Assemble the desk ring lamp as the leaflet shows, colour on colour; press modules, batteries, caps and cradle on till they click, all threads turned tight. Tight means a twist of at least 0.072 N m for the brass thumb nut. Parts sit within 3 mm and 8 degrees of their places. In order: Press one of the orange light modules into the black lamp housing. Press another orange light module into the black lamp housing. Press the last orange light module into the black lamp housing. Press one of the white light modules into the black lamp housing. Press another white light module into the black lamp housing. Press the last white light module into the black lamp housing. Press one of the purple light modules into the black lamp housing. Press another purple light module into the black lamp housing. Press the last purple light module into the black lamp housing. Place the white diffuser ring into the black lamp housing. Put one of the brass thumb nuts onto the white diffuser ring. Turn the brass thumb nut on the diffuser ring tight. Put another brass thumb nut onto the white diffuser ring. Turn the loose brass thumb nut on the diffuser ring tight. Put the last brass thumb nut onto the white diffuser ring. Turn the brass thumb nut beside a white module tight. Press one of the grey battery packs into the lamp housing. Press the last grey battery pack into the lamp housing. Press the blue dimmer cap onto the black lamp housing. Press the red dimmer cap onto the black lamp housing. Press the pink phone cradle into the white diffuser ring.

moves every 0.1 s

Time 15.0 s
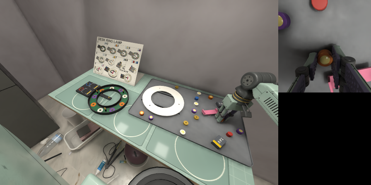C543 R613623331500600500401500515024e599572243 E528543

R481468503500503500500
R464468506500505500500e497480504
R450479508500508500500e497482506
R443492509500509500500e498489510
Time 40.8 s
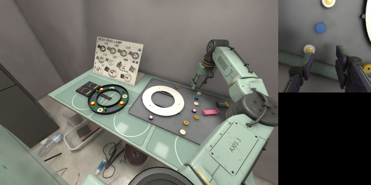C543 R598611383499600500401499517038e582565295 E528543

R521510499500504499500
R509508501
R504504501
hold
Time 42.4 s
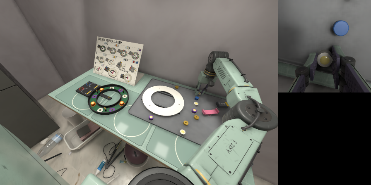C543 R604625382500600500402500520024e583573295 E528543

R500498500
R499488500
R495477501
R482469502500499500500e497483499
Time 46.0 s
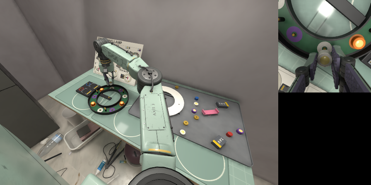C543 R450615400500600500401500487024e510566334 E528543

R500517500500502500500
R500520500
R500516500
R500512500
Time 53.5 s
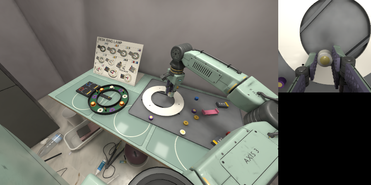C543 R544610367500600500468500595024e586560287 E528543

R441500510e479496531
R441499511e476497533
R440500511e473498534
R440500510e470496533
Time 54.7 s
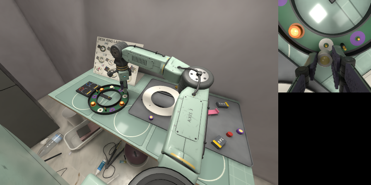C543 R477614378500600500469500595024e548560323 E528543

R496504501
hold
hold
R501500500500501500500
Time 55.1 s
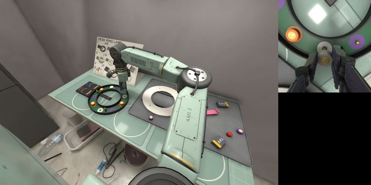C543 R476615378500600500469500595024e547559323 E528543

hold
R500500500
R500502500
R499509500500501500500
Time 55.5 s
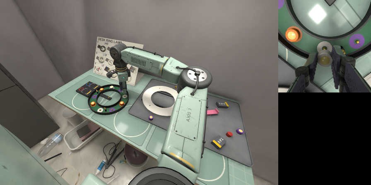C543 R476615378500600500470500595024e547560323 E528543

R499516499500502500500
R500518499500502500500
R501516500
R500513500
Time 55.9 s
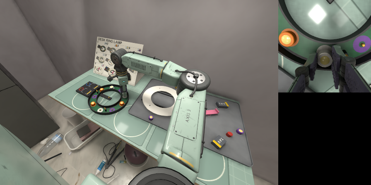C543 R476622378500600500472500596024e548563324 E528543

R499511500
R500511500
R500512500
R500512500
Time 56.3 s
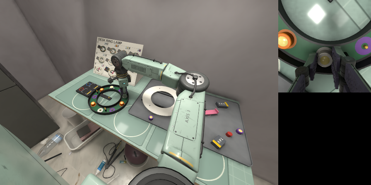C543 R476625379500600500472500596024e548565325 E528543

R500508500
R500502500e499497500
R500498500
R500497500
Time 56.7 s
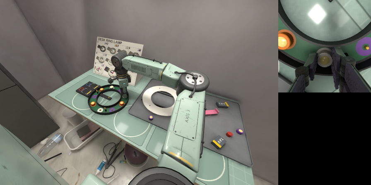C543 R476625378500600500472500596024e548564324 E528543

hold
hold
R499499500
R500501500500500500510
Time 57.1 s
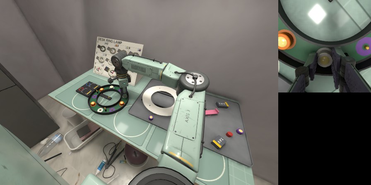C543 R476625378500600500472500596024e548564324 E528543

R500500500500500500507
R500500500
hold
R500499499
R501489499
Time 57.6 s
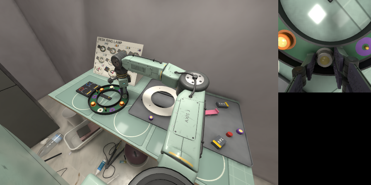C543 R476625378500600500472500596031e548564324 E528543

R504477497
R513469489
R525467479500500500507e524480481
R537477470e537484472
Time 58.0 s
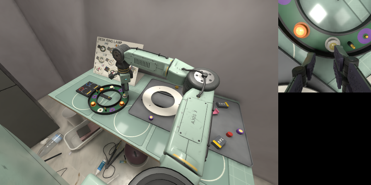C543 R481613373500600500472500596031e554558319 E528543

R543490464e544492466
R546498462e545498462
R547499460e544500458
R547500460e541502455
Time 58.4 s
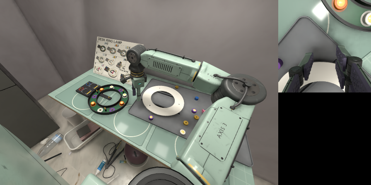C543 R500610358500600501472499596038e573556303 E528543

R548501461e538503452
R547501461e535505449
R547500460e532508446
R548501460e528508442
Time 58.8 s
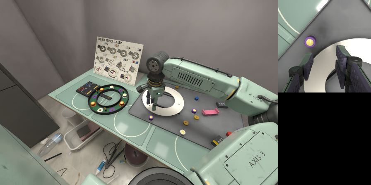C543 R521610340500600501472499596038e589558281 E528543

R547501461
R546500461
R547501460
R544503463
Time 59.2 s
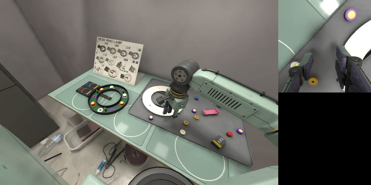C543 R541610324500600501472499596038e597564254 E528543

R540505467e502503443
R528507477e497490456
R517509486e497493473
R508508493e499500488
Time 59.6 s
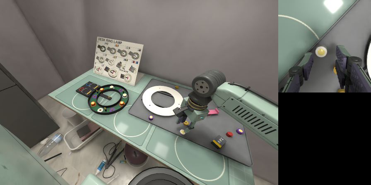C543 R553613313500600500472500596038e597564235 E528543

R504505497
hold
hold
hold
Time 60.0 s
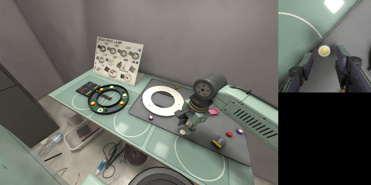C543 R554615312500600500472500596038e597564234 E528543

R500511500
R501521500
R501524500
R501520500500500500476
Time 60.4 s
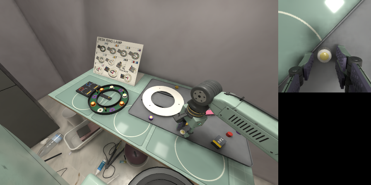C543 R554622312500600500472500596038e598568234 E528543

R500512500
hold
hold
hold
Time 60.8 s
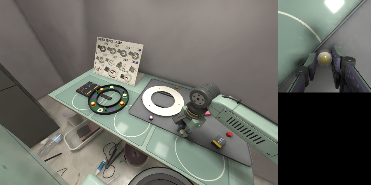C543 R555625312500600500472500596024e598570234 E528543

hold
hold
hold
R500498500
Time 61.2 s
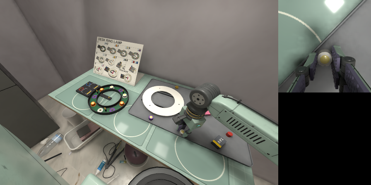C543 R555624312500600500472500596024e598570234 E528543

R498488500
R494477501500499500500
R481470506500496500500e498480518
R467469511500492500500e497475532
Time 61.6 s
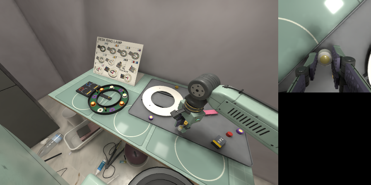C543 R549614314500600500468500595024e597565237 E528543

R454481515500490500500
R445492518500488500500
R441498519500487501500
R440500519500487501500
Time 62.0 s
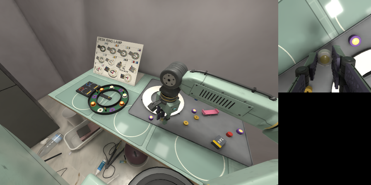C543 R526610322501600500452501588024e595557260 E528543

R441501519500488501500e478486562
R440500520500487501500
R441500519501487501500
R441500519501488501500
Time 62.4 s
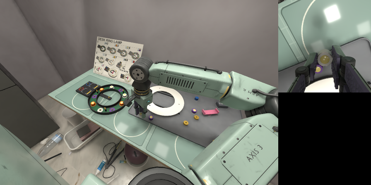C543 R500610330501600500436501577024e583552287 E528543

R440501519501488501500
R441501519500487501500e455495549
R441500520500487501500
R442500520501488500500
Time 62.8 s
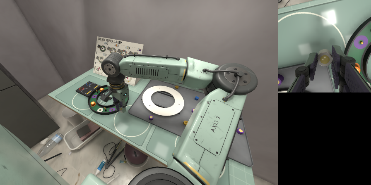C543 R474610338500600499423501564024e563550310 E528543

R441500519501487501500
R442501519501487501500e448502531
R445502519501488501500e449502525
R451504517501490501500
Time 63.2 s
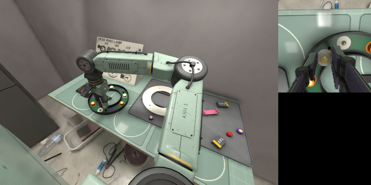C543 R450611346500600499413501548024e540551324 E528543

R465508512501492501500
R480511508501495500500
R491508505
R497504502
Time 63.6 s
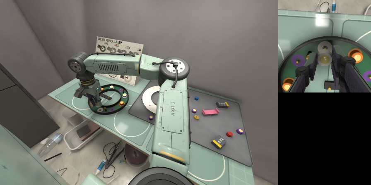C543 R442614349500600500410500543024e529554328 E528543

hold
R500501500
hold
hold
R500508500
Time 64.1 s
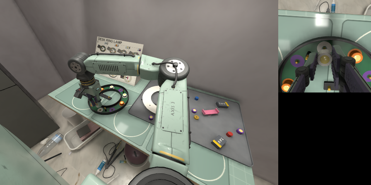C543 R441615349500600500410500543024e529554328 E528543

R501517500
R501519500
R500516500e502504501
R500513500
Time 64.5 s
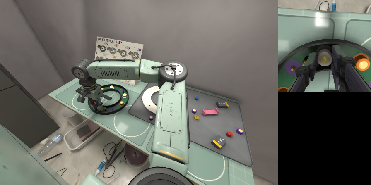C543 R442622349500600500410500543024e530557329 E528543

R500510500
R500511500
R500514500
hold
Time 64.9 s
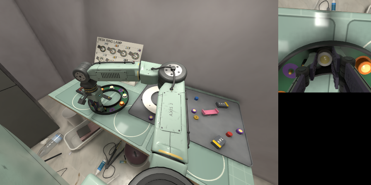C543 R441625349500600500410500543024e530559330 E528543

hold
R500504501
R500499500
R500498500
hold
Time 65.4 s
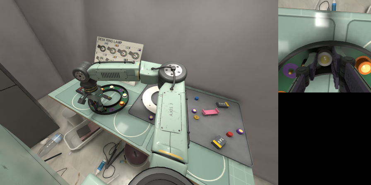C543 R442624348500600500410500543024e530559329 E528543

hold
R500499500
R500500500500500500510
R500501500500500500507
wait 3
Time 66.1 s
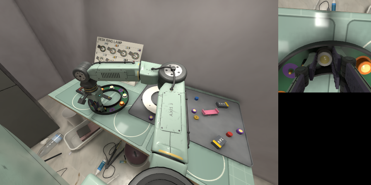C543 R442625349500600500410500543028e530559330 E528543

hold
R500498500
R501488500
R505477500e506487495
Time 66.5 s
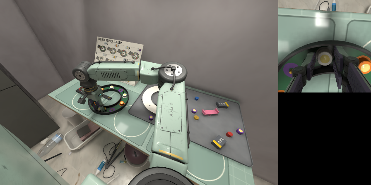C543 R442623348500600500410500543031e530558329 E528543

R518469497500501500500e518483490
R533468494500502500507e532482484
R547479491500504500500e544489480
R555492489499505500500e551496476
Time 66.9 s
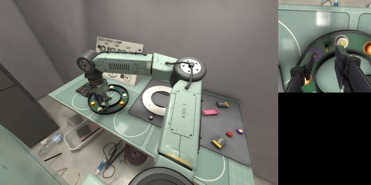C543 R455611346500600501411500546038e542552323 E528543

R559499489499505500500e554500471
R560500489499505500500e551503468
R559500489499505499500e550503464
R561501488499505499500e547504460
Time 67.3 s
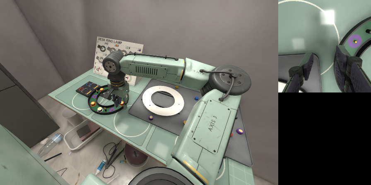C543 R480610341499600500415499553038e565552309 E528543

R561501488500504499500e545506456
R559501489500504499500e540508455
R557502489499505499500e536508454
R550504490499504500500
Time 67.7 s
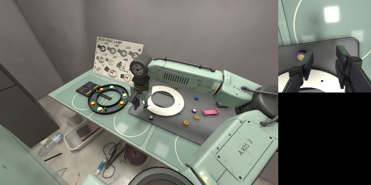C543 R505610337500600501419499558038e583555290 E528543

R536508493499503500500
R521511496
R510508499500501499500
R505504500
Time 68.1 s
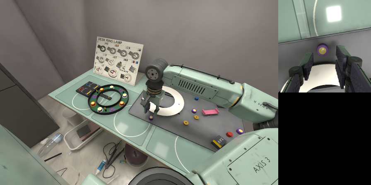C543 R517614334499600500420499561038e589560280 E528543

hold
hold
hold
R500512499
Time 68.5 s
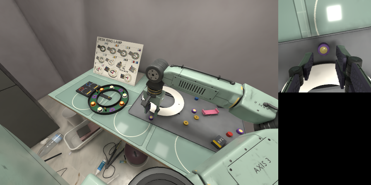C543 R517615335500600500421500561038e589560280 E528543

R500523498
R500525499
R500520500500500500476e501506501
R500513499
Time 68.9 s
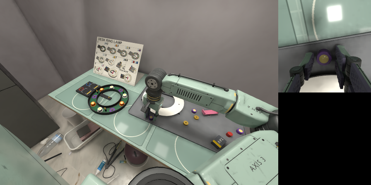C543 R517625334500600500420500561034e590564281 E528543

hold
hold
hold
hold
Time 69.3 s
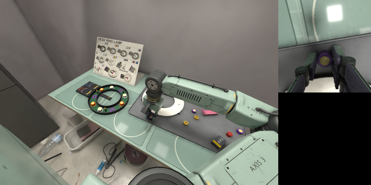C543 R517625334500600500420500561024e590564280 E528543

R500498500
R499489501
R496478502500498500500
R484470504500493500500
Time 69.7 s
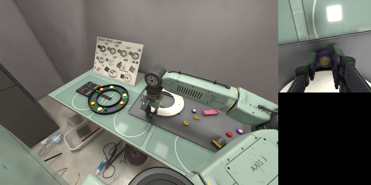C543 R515619334500600500419499559024e589562281 E528543

R471468507500487500500
R458478511499481499500e473486540
R448490514500476500500e466492547
R444498515500475500500e463498548
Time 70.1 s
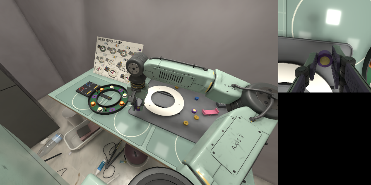C543 R496610339500600500405500532024e579557296 E528543

R444500515500474501500e459501546
R443500515501474501500
R443501515501474501500
R447503513501476500500
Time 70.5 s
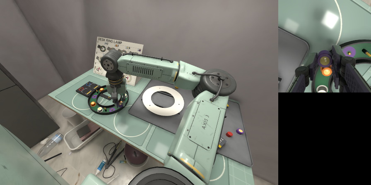C543 R472611346500600499400500494024e560558316 E528543

R454506512501479500500e460504526
R468510509501485501500e473505516
R483511505500492501500
R493508502500497501500
